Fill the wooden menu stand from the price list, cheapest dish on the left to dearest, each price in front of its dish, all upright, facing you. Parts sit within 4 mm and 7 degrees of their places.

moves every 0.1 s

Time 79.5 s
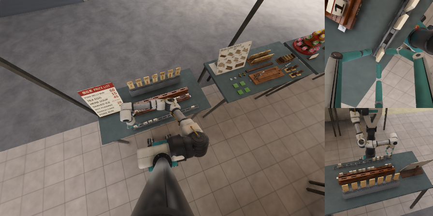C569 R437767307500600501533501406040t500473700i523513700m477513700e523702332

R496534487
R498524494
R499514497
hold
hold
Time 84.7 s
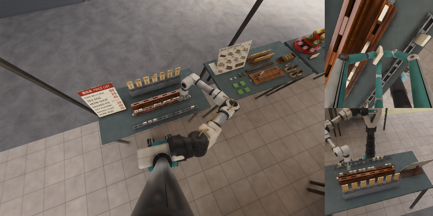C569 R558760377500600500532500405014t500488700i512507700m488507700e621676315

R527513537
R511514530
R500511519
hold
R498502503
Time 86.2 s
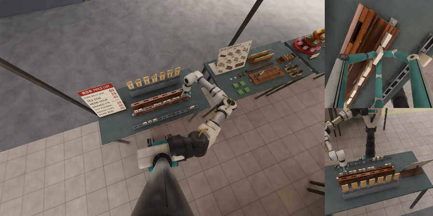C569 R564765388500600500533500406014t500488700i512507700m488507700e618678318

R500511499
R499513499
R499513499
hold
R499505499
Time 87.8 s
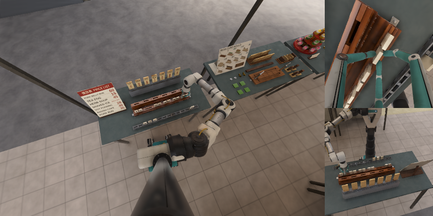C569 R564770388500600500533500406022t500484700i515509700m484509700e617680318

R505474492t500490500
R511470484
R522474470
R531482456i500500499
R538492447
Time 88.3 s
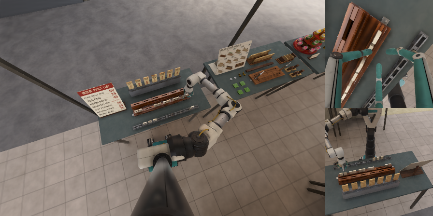C569 R569760381500600500533500406040t500474700i523514700m477513700e624675311

R541500443
R541509443
R539516446
R531527457500501500500
R521534469
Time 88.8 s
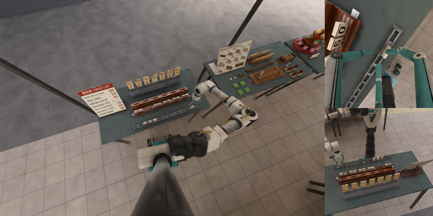C569 R584764361500600501533501406040t500474700i523514699m477513700e637666294

R511536482
R505532492
R501521497
R500512498
R499505498
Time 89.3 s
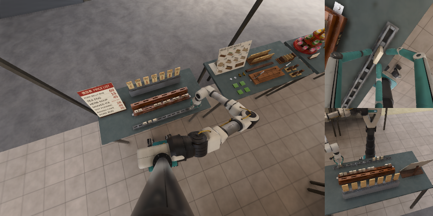C569 R587774357500600500532500405040t500474700i523514699m477513700e637667292

hold
hold
hold
Rt500502501i498498501m502498501
hold
Rt500503500m503498500
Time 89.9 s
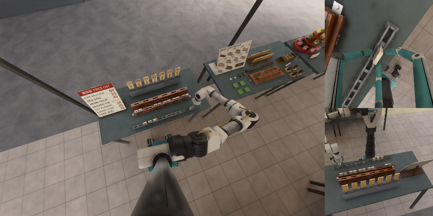C569 R587775357500600500532500405036t500476701i521512700m479512701e637667292

Rt500504499i497499500m504498499
Rt500504499i497498500m504498499
Rt500503500m504498500
Rt500503500i497498500
Rt500503500i497498500m503498500
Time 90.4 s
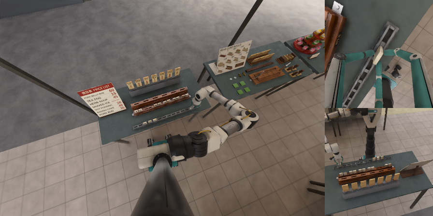C569 R587775357500600500532500405025t500481700i517510700m484509700e637667292

Rt500504500i497498500m504498500
Rt500504500i497498500
Rt500504500i496498500m503498500
Rt500504499m502499499
Rt500505499
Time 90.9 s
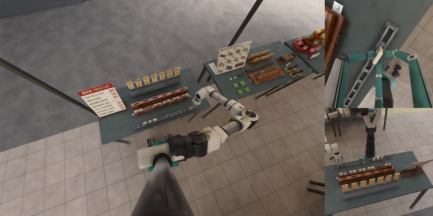C569 R587775357500600500532500405015t500486700i512507700m488507700e637667292

Rt500505499i498499499
R499498499i498498499m502498499
R499487499i498497499m502497499
R496475499i498496499m503496499
R482468497i498495499m502495499
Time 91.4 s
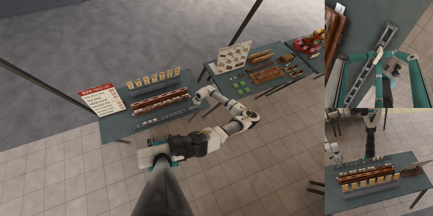C569 R587771357500600501532501405014t500488700i512507700m489507699e638666291

R465468496
R446476495e490507520
R433484494e483514530
R425490493
R422493492
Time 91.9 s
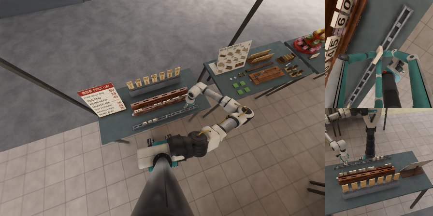C569 R565763355500600501532501405013t500487700i512506700m488506699e634669299

R420495492499500500500
R420496492
R420496492
R420497492
R420497491e448522543
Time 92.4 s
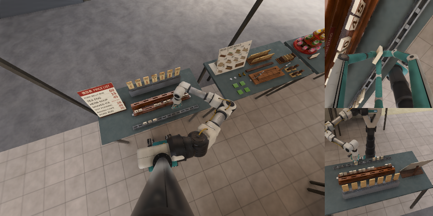C569 R535761353500600500532500405013t500487700i512506700m488506699e618681316

R420497492
R420496492
R420496492
R420497492
R421497492
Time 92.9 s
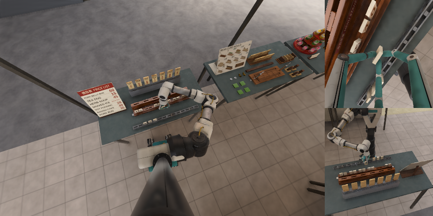C569 R505760350500600500532500405013t500487700i512506700m488506699e594688332

R420498494
R422499496
R427504503
R437509510
R454512517501500501500
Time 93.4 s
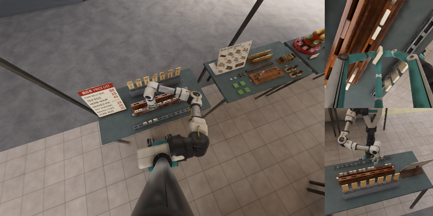C569 R478761352500600499532499405013t500487700i512506700m488506699e568692340

R471514519
R486511514
hold
R498503503
hold
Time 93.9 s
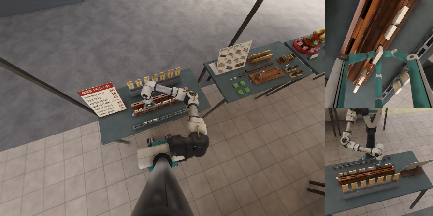C569 R473764356500600500532500405013t500487700i512506700m488506699e561693341

hold
hold
R500503499
R500506500500499499500
R500510500
R499512500
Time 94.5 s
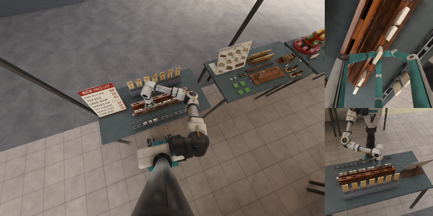C569 R473765357500600500533500406013t500487700i512506700m488506699e561694341

R499513498
R499513497
R499510497
hold
hold
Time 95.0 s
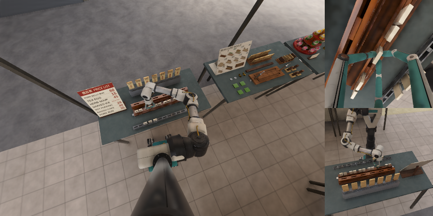C569 R473769356500600500533500406013t500487700i512506700m488506699e561695340

hold
hold
R500502499t500503499i499500500m500501500
R500503499t500501500i499500500m500501500
Rt500499500i501500500
Rt500498500m499499500
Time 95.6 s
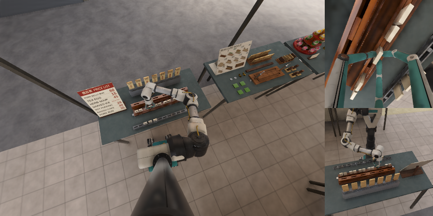C569 R474770356500600500533500406015t500486700i512508700m488508700e561695340

Rt500498500i502500500m498500500
R499500499t500497500i503501500m497501500
R499493499t500494500i505503500m495503500
R499485497t500490500i509505500m491505500
R499475490t500491499i508505499
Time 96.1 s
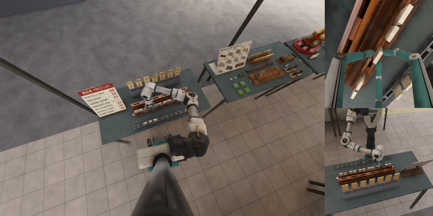C569 R473768356500600500533500406029t500478700i518510700m482510700e561695340

R500470479t500495499m495503500
R500474462
R501482447
R501493435
R501501430
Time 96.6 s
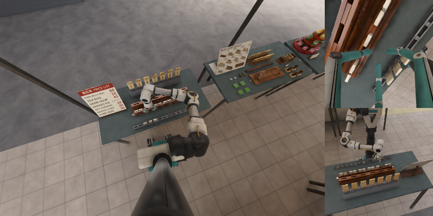C569 R474759343500600500533500406040t500473699i523513699m477513700e562694341

R501510429
R501517433
R500528446500501500500
R500535462
R499536478
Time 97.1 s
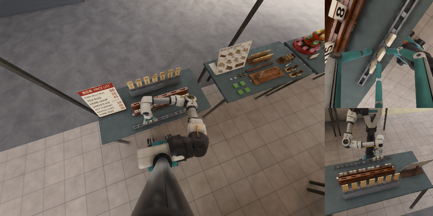C569 R474766320500600501532501405040t500473699i523513699m477513700e561702337

R499532489
R500522496
hold
hold
hold
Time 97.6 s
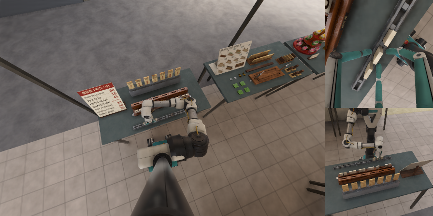C569 R474774317500600501532501405040t500473699i523513699m477513700e561705334

R499501499
hold
Rt500502501i498499501m502499501
hold
Rm503499501
Rt500503501i497499501m504498500
Rt500503500i497498500m504498499
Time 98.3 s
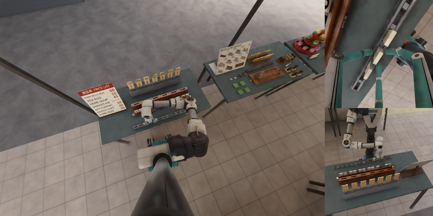C569 R474774317500600501532501405034t500476701i521512700m480512701e561705334

Rt500504500i497498500m504497499
Rt500505499i496498499m504498499
Ri496498500m503498500
Rt500504500m503498500
Rt500504500i497498500m503498500
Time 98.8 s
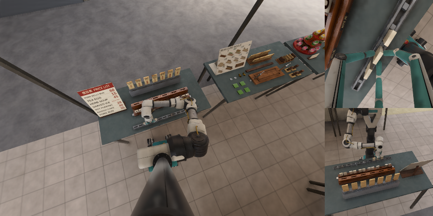C569 R474774317500600501532501405021t500483700i516509700m486508700e561705334

Rt500504500i496498500
Rt500505499i496498499m502499500
Rt500505499
Rt500505499i498498499
Rt500505499i498497499m501498499
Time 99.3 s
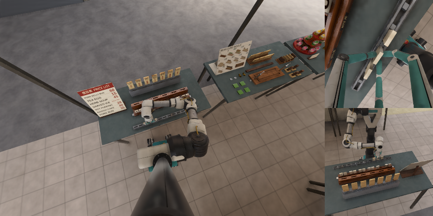C569 R474774317500600501532501405014t500488700i512508700m488508700e561705334

R499499499i498496499m502497499
R499488499i497494499m502496499
R499477500
R496469508m502495499
R492468519i498496498
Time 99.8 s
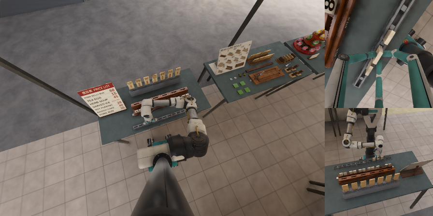C569 R474769318500600501532501405013t500487700i512507700m489507700e560703336

R487475536
R482482552
R479487563
R478488568
R480492564
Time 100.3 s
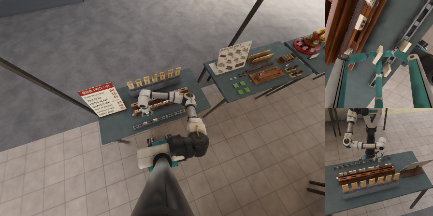C569 R468761337500600500532500405013t500487700i512507699m488506700e556696340

R483496556
R488505540
R492512525
R496513512
hold
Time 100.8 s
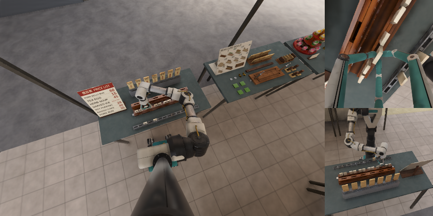C569 R464763352500600500532500405013t500487700i512507699m488506700e552693342

hold
hold
hold
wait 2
R499503499
R498506499500499500500
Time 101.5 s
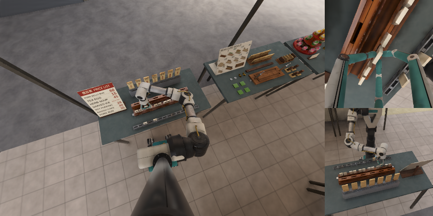C569 R463764353500600501532501405013t500487700i512507699m488506700e552693342

R498510499
R498512499
R499514498
R500513498
R500510498
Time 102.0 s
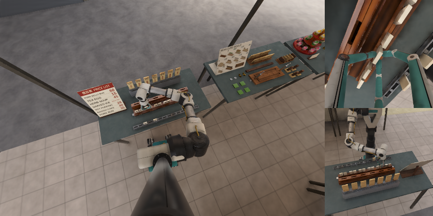C569 R463768353500600500533500406013t500487700i512507699m488506700e551695341

hold
hold
hold
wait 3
R499502499t500502499i499500500m500500499
R499503499t500500501i500500501m500500501
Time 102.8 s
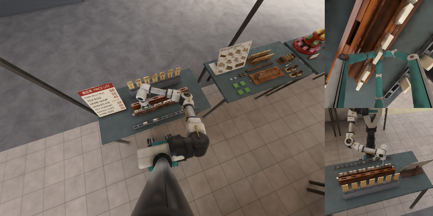C569 R463769353500600500533500406014t500487700i512507699m488507700e552696340

Rt500499500i501500500m499500500
Rt500498500i502500500m498500500
Rt500498499i502501499m498501499
R499500498t500497500i503501500m497502500
R499494498t500492500i507504500m493504500
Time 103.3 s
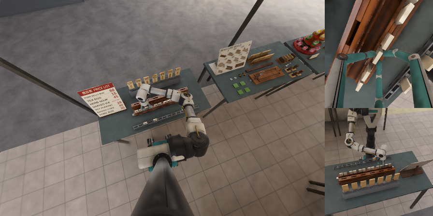C569 R463770353500600500533500406019t500484700i514508699m486508699e551696340

R499484498t500489499i510506500m491505500
R499468500t500492499i507504500
R499454501
R497441503
R496435505
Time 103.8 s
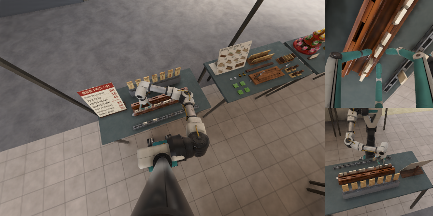C569 R463758353500600501533501406040t500474699i523513700m477513700e551691343

R493432510
R490433515e487457514
R486436522e483453513
R482441530e478452511
R478450539
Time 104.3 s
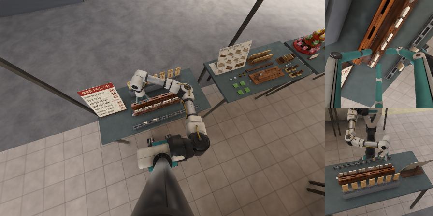C569 R459732360500600500533500406040t500473699i523513700m477513700e546675348

R474459547
R471467552
R471473552
R475479545
R480484535
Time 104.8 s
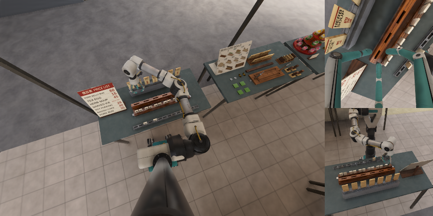C569 R450719379500600499533499406040t500473699i523513700m477513700e532662348

R487490522
hold
hold
hold
hold
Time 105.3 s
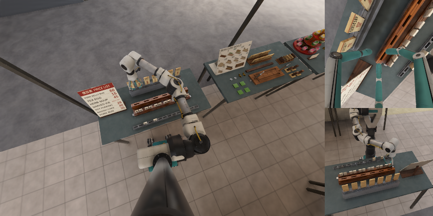C569 R447716385500600500533500406040t500473699i523513700m477513700e527658347

hold
B504500500
B516498500
B532496500
B546494500
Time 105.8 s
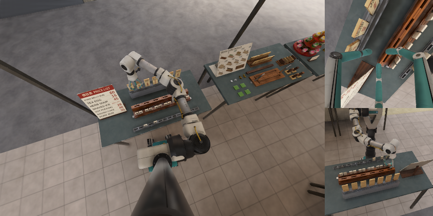C569 R447716386500600501533501406040t500473699i523513700m477513700e527658346

B551493499
B549493499
B539495500
B523497500
hold
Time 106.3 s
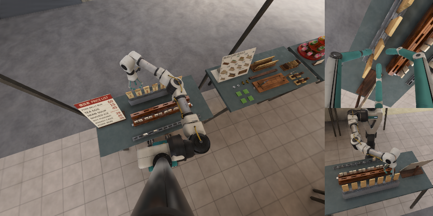C570 R447717384500600500533500406040t500473699i523513700m477513700e526658345

hold
hold
hold
hold
hold
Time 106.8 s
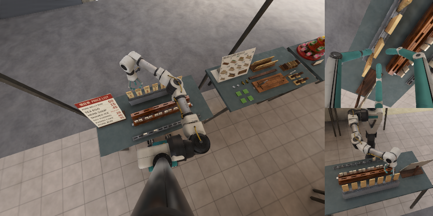C569 R447717385500600500533500406040t500473699i523513700m477513700e527658347

hold
hold
hold
R499510499
R499519498500501500500
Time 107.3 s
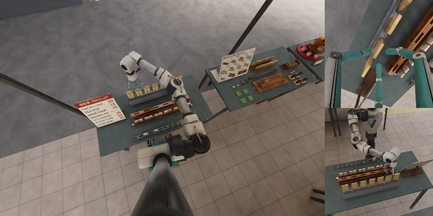C569 R447717385500600500533500406040t500473699i523513700m477513700e527659347

R499530498
R499535499
R499533499
R499527498
R499517498500500500500
